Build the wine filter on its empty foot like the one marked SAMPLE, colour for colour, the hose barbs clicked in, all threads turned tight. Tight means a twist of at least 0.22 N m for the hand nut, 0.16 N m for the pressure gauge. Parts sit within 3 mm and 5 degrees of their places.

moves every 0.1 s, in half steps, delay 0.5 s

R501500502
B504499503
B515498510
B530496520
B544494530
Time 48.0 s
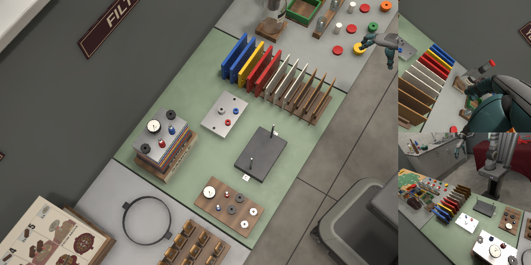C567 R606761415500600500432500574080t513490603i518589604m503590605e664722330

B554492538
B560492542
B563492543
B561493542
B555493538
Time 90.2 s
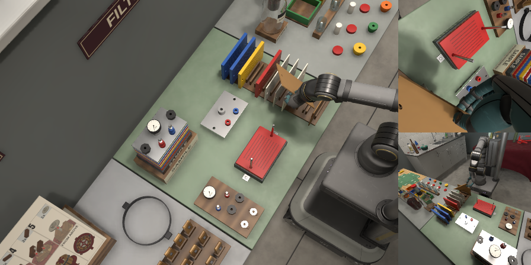C567 R551800407505563577433559455000t514538602i517549605m503549605e638750360

R450520406554436461500
R456528400547446466500
R466536398538456474500
R478542405525470484500
R492546415514482491500
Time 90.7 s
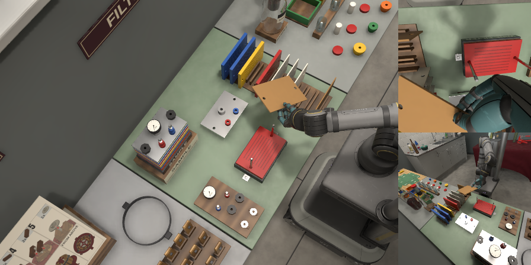C567 R541800395476529593476591466000t514538602i517549605m503549605e633749362

R498546430507492496500
R504542443
R503536460
R501528476
R501516490
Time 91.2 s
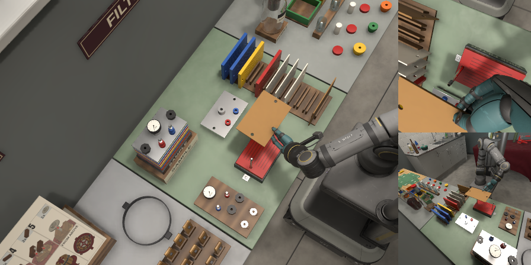C567 R532805375447508585505600493000t514538602i517549605m503549605e621749364

R501508497
hold
hold
hold
hold
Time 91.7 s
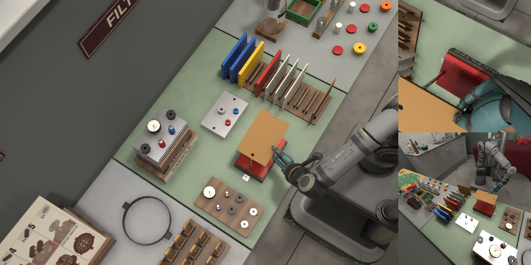C567 R532813364445507583507600497000t514538602i517549605m503549605e611750365

hold
hold
R500498504
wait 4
R498504501494502494500
R498510501488506489500
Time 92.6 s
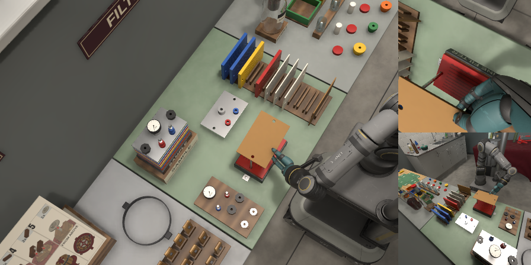C567 R532814363445507583507600496000t514538602i517549605m503549605e610751365

R497518502484506486500
R497522502485506488500
R498522501
R498520501
R501520502
R501518502
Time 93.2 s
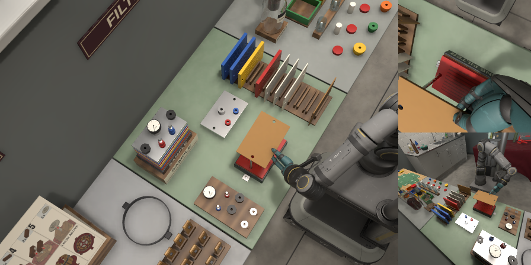C567 R532815363446512584510599493000t514538602i517549605m503549605e610751366

R501514502
hold
hold
hold
hold
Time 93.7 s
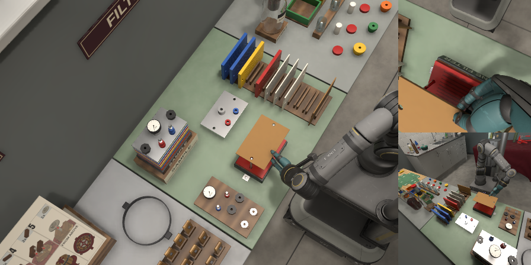C567 R532820363449518584514598488000t514538602i517549605m503549605e607751366

R499498503498500497500
R498498504496500493500
R499502506494500490500e492502510
R499514506493500488500
R500534504494500490500
R499552503494500490500
R499564503494500490500
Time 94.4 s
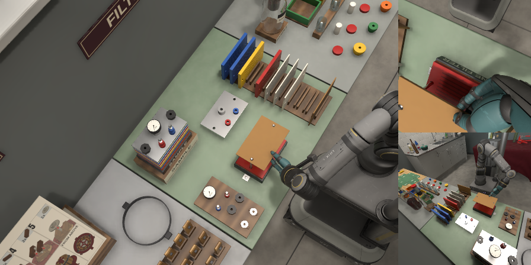C567 R532821363449518584515598487000t514538602i517549605m503549605e606752366

R498566504491500489500
R498556504491500489500
R499540503490500488500
R499524503
hold
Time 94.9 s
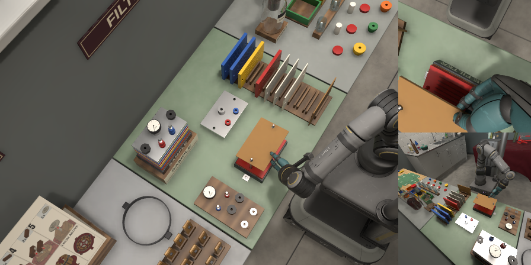C567 R532826363450525583521596483000t514538602i517549605m503549605e603753368

hold
hold
hold
R501500502t500504499i500496499m500499500
R500502500t501500500i500499500m500499500
